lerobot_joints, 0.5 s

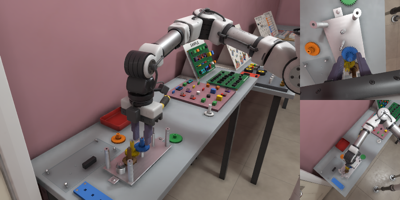R joints -3 105 -95 112 -78 80 5, 475 391 878, 0 -1 -100, -95 -33 0, 32. Torso joints 590. Base. Camera 12 692 1275, 73 -52 -44, -58 -82 1
{"j1.pos": -3.0, "j2.pos": 104.8, "j3.pos": -95.3, "j4.pos": 112.4, "j5.pos": -77.9, "j6.pos": 80.1, "j7.pos": 4.6, "grip.pos": 29, "t1.pos": 590.0, "forward.pos": 0.0, "left.pos": 0.0, "turn_left.pos": 0.0}

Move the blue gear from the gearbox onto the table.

{"j1.pos": -3.2, "j2.pos": 104.1, "j3.pos": -96.2, "j4.pos": 112.4, "j5.pos": -78.7, "j6.pos": 79.4, "j7.pos": 4.6, "grip.pos": 0, "t1.pos": 590.0, "forward.pos": 0.0, "left.pos": 0.0, "turn_left.pos": 0.0}
